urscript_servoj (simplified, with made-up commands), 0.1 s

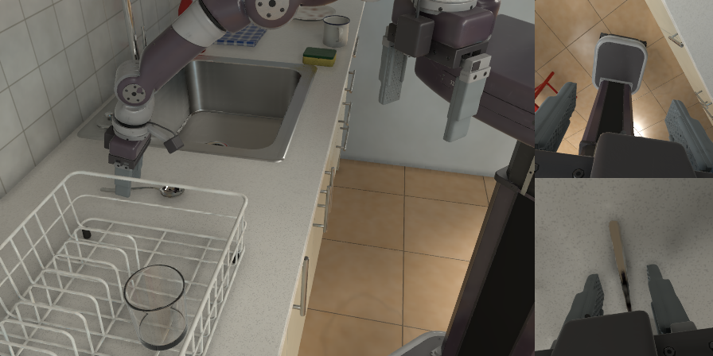R joints 26 87 5 36 -6 39 18, 593 -466 28, 17 -15 -97, -64 -76 1, 47. L joints -31 13 3 116 0 48 31, 350 13 338, 0 0 -100, 0 -100 0, 94. Torso joints 908. Camera 776 355 616, -43 -69 -59, -85 53 0
right: servoj([0.4555, 1.5198, 0.0894, 0.6334, -0.1031, 0.6791, 0.3171])
right: rq_move(127)
left: servoj([-0.5447, 0.2265, 0.0553, 2.0256, -0.0009, 0.8347, 0.5460])
left: rq_move(0)
set_torso([0.908])

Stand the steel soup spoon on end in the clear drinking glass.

right: servoj([0.4561, 1.5339, 0.0850, 0.6234, -0.1024, 0.6791, 0.3157])
